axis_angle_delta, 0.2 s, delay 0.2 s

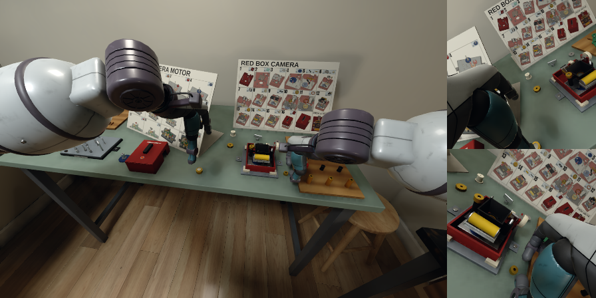R 667 -147 27, 4 0 -100, 100 0 4, 14, tips 24 34 133, 26 83 135, 9 55 93. L 641 138 128, 4 -10 -99, -99 12 -5, 77, tips 21 7 153, 22 -126 154, 8 -54 93. Base. Head 9 39. Camera 262 12 422, 77 12 -63, 15 -99 0

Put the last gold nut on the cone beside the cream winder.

right position: 0.7 0.6 -2.0; rotation: 0.44 -0.79 0.43 0.1; gripper: 1.4; thumb: 0.0 0.0 0.0; index: 0.0 0.0 0.0; middle: 0.0 0.0 0.0
left position: 0.1 0.0 -0.2; gripper: 6.1; thumb: 0.0 -0.9 0.0; index: 0.0 1.4 0.1; middle: 0.0 0.0 0.0
base: 0.0 0.0 0.0
head: -0.1 0.0
